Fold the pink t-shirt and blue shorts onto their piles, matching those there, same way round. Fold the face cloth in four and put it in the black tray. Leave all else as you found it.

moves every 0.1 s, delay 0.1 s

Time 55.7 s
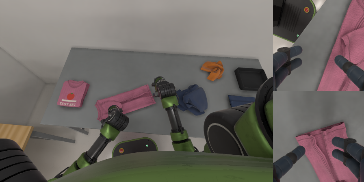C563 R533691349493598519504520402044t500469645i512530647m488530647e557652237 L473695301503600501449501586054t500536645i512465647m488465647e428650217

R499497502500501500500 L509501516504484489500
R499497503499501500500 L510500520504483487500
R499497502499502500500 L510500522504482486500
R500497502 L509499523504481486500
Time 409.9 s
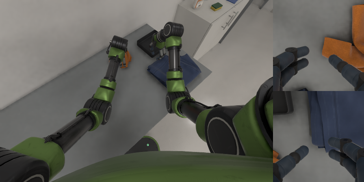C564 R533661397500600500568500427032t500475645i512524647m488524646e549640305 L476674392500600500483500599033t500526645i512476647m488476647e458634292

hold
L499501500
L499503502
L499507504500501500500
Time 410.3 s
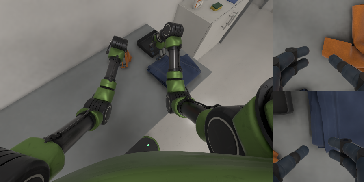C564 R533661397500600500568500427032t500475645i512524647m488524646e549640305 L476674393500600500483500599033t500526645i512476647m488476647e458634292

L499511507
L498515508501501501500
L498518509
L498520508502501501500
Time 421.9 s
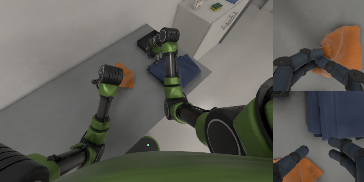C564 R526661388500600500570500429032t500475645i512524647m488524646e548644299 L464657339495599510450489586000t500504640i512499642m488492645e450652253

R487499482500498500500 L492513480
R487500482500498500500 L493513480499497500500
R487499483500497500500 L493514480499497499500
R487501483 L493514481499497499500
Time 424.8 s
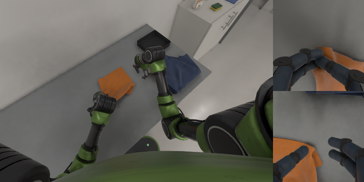C564 R509669366501600500577500436032t500475645i512524647m488524646e545651280 L454681315496600504438494578000t500504640i512499642m488492645e438652222

R500468499e499473503 L500468499e501474502
R500468499e499473503 L500468499e501474502
R500471499e500473502 L501471499e500474501
R500473499e500473501 L501474499e500474501
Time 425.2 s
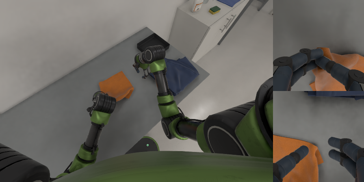C563 R508667366500600501577500436032t500475645i512524647m488524646e545651281 L454680315496600504438494578000t500504640i512499642m488492645e438652222

R500473499e500474501 L501474499e500474501
R500475499e500474500 L500475499e500474500
R500480499e501475498 L500479499e500474498
R501488499e501482498 Le499481498
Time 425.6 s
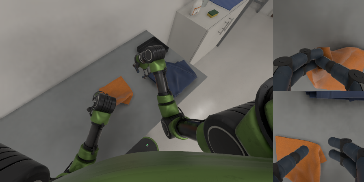C564 R508667366501600500577500436032t500475645i512524647m488524646e545650281 L455680315496600504438494578000t500504640i512499642m488492645e438652222

hold
L500499499
R500499499
hold
hold
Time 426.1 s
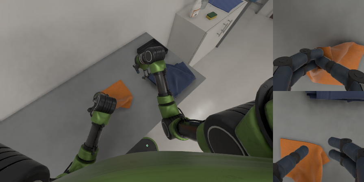C564 R509669366501600500577500436032t500475645i512524647m488524646e545651280 L455682315496600504438494578000t500504640i512499642m488492645e438652222

R500499499
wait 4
R501499500 L501499501 B499501500
R502499501 L502499502 B498502500
R502499502 L502499502 B497502500
R502499503 L502499503 B497503500
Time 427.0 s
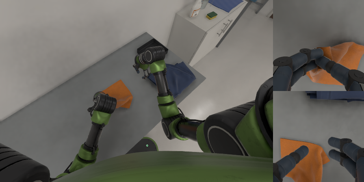C564 R509669366500600500577500436032t500475645i512524647m488524646e545651280 L455682315496600504438494578000t500504640i512499642m488492645e438652222

R503499505 L503500504 B496503500
R504499506 L504500506 B495504500
R505499507 L505500506 B494505500
R506499507 L506499507 B494506500
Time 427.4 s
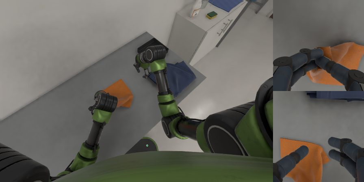C564 R510669368500600500577500436032t500475645i512524647m488524646e545650281 L456682317496600504438495578000t500504640i512499642m488492645e439653224

R506499508 L505499508 B493506500
R506499509 L506499509 B493506500
R506499510 L507499510 B492507500
R507499511 L508499511 B492508500
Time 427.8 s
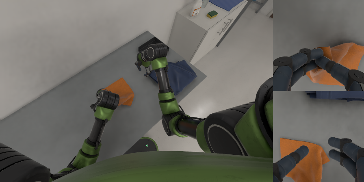C564 R512669371501600500577500436032t500475645i512524647m488524646e545650283 L458682320496600504438495578000t500504640i512499642m488492645e440653228

R508499512 L508499512 B491508500
R508499512 L507499512 B490509500
R508499513 L508499513 B490509500
R509499513 L509499513 B490509500
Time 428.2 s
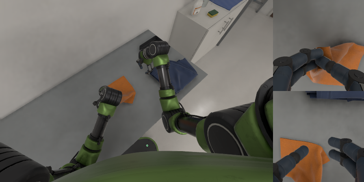C564 R514669375500600500577500436032t500475645i512524647m488524646e545649286 L460682324496600504438495578000t500504640i512499642m488492645e442654232

R509499514 L510500515 B489510500
R510500515 L510500516 B488511500
R510499515 L510499515 B488511500
R510499516 L510499515 B488510500
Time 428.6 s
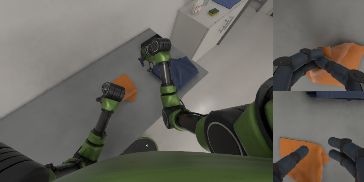C564 R517669380500600500577500436032t500475645i512524647m488524646e546647290 L463682329496600504438494578000t500504640i512499642m488492645e444654238

R511499516 L511499516 B488511500
R511499517 L511499517 B488511500
R511499517 L511499517 B487511500
R510499517 L510499517 B487511500
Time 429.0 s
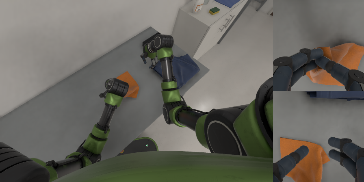C564 R521669386500600500577500436032t500475645i512524647m488524646e546645295 L467682335496600504438494578000t500504640i512499642m488492645e447654244

R511499517 L511499517 B487512500
R511499517 L511499517 B487512500
R511499518 L511499518 B487512500
R511499517 L511499518 B487512500
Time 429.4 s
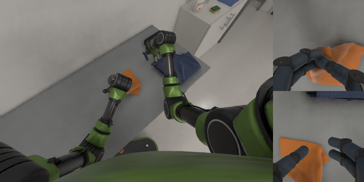C564 R525669392500600500577500436032t500475645i512524647m488524646e547643300 L471682341496600504438495578000t500504640i512499642m488492645e450653250

R511499518 L511499517 B487512500
R511499517 L511499517 B487512500
R511498517 L511499517 B487511500
R510499516 L510499517 B487511500
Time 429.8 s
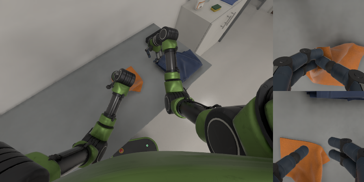C564 R529669399500600500577500436032t500475645i512524647m488524646e548639305 L475682349496600504438495578000t500504640i512499642m488492645e453651257

R510499516 L510499517 B488511500
R510499516 L510499516 B488511499
R510499516 L510499516 B488511500
R510499515 L510499515 B488510500
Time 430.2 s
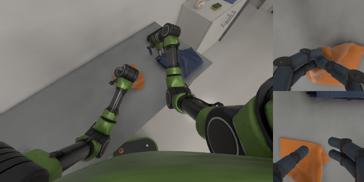C564 R533669405500600500577500436032t500475645i512524647m488524646e550637310 L479682354496600504438495578000t500504640i512499642m488492645e456649262

R509498514 L509499514 B489510500
R509498514 L509499514 B490510500
R508499514 L508500513 B490509500
R507499513 L507499513 B490508500
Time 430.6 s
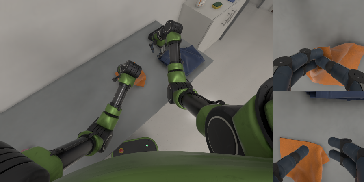C564 R536669410500600500577500436032t500475645i512524647m488524646e551634315 L482682359496600504438494578000t500504640i512499642m488492645e458647268

R507499512 L507499512 B491508500
R508498511 L507499511 B492508500
R507499510 L507499510 B492507500
R506499510 L506499510 B492507500
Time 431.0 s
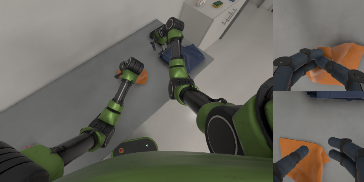C564 R539669415500600500577500436032t500475645i512524647m488524646e552630319 L485682364496600504438495578000t500504640i512499642m488492645e461645272

R505499508 L506499509 B493506500
R505499507 L505499508 B494506500
R504499506 L504499506 B495505500
R504499506 L503499506 B495504500
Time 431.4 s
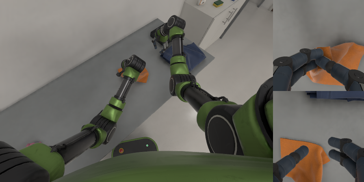C564 R541669418500600500577500436032t500475645i512524647m488524646e553628321 L487682368496600504438495578000t500504640i512499642m488492645e463644275

R503499505 L502499505 B496503500
R502498504 L502499504 B496503500
R502498502 L502499503 B497503500
R501499501
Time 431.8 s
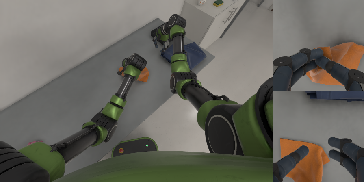C564 R542669421500600500577500436032t500475645i512524647m488524646e554626323 L488682370496600504438494578000t500504640i512499642m488492645e463642277

L501499500
L500499500 B499500500
R500499500
hold
